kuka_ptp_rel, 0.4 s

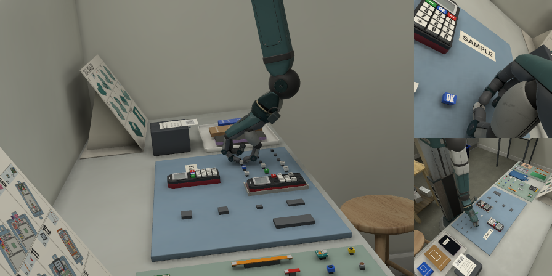R joints 18 94 95 -48 -2, 485 -120 815, 3 -3 -100, 96 -28 4, 1, tips 18 33 107, 19 55 109, 7 43 74. Torso joints 951. Camera 462 1191 1249, 8 -96 -26, -99 -5 -9

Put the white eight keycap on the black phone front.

PTP_REL {A1 -0.28, A2 -2.29, A3 3.17, A4 -0.88, A5 0.03}
GRIP(0.2)
SET_thumb({thumb_x -0.4, thumb_y 3.4, thumb_z -1.3})
SET_index({index_x 0.5, index_y -3.4, index_z -1.6})
SET_middle({middle_x 0.1, middle_y 0.0, middle_z -4.0})
